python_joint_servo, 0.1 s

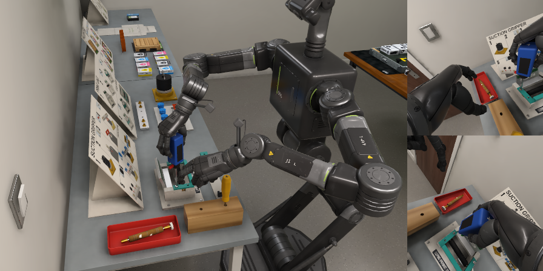R joints 80 17 -78 99 52 -77 56, 483 57 224, -1 3 -100, 90 43 0, 35, tips 12 20 124, 25 69 125, 6 72 125, -10 44 56, -22 42 51. L joints 68 78 -72 129 51 -47 69, 444 239 243, 20 -34 -92, -98 0 -21, 76, tips 15 -1 124, 23 -92 125, 6 -93 125, -10 -40 66, -21 -39 59. Torso joints 343. Base. Camera 643 1068 964, -21 -81 -55, -97 24 2
right.servo_j([1.388, 0.300, -1.357, 1.732, 0.899, -1.341, 0.975])
right.gripper.move(0.035)
right.move_thumb(0.012, 0.020, 0.124)
right.move_index(0.025, 0.069, 0.125)
right.move_middle(0.006, 0.072, 0.125)
right.move_ring(-0.010, 0.044, 0.056)
right.move_little(-0.022, 0.042, 0.051)
left.servo_j([1.194, 1.354, -1.250, 2.254, 0.883, -0.825, 1.202])
left.gripper.move(0.076)
left.move_thumb(0.015, -0.001, 0.124)
left.move_index(0.023, -0.092, 0.125)
left.move_middle(0.006, -0.093, 0.125)
left.move_ring(-0.010, -0.040, 0.066)
left.move_little(-0.021, -0.039, 0.059)
torso.move(0.343)
base.move(0.000, 0.000, 0.000)

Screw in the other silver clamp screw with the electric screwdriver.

right.servo_j([1.385, 0.320, -1.350, 1.709, 0.975, -1.265, 0.800])
right.gripper.move(0.021)
right.move_thumb(0.030, 0.062, 0.108)
right.move_index(0.021, 0.051, 0.119)
right.move_middle(0.005, 0.050, 0.117)
right.move_ring(-0.010, 0.043, 0.056)
right.move_little(-0.021, 0.041, 0.051)
left.servo_j([1.195, 1.355, -1.250, 2.254, 0.885, -0.825, 1.201])
left.move_thumb(0.015, -0.002, 0.124)
left.move_index(0.023, -0.091, 0.125)
left.move_little(-0.021, -0.039, 0.060)
